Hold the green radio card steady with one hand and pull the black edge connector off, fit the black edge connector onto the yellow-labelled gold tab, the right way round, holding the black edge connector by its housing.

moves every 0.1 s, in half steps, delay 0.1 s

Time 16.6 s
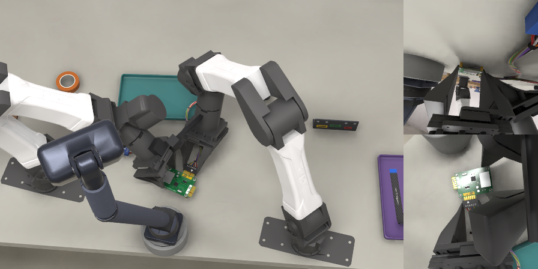C562 R488845409484585450412511546031 L471850407558575468542506591049

R474442397448506504500 L446554596541466533500
R468426374435508505500 L434562607546462539500
R461412355425510504500 L424568617552458544500
R460410354424510505500 L423568618
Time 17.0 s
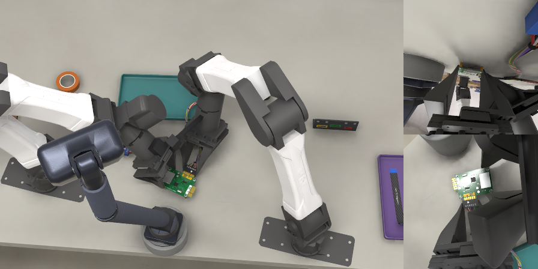C562 R488845407484584448412512547031 L471851407558575468542506591049

L424564622555456541500
hold
R467410375431510504500
hold
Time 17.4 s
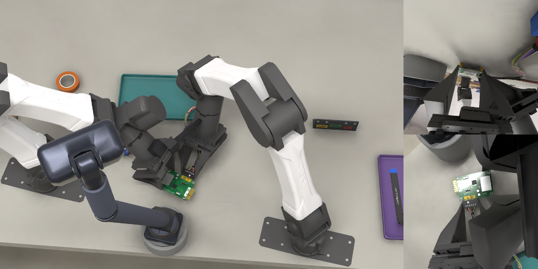C562 R488845405484583447413513547031 L471851407558575467543507590049

R468414380434508504500 L428566624555454541500
R472430401446506505500 L440558613549458536500
R478446423460502505500 L451550599544464530500
R483458438470502504500 L454548585537468529500
R488466453479500504500 L454548570529472530500
R492476466484498504500 L456546555524478527500
R496486482494498503500 L457542539517482526500
R500500508507498501500 L456540521510488524500
R505512531520496500500 L455538508504492524500
R507514535521496499500 L456536504503494523500
R505512531
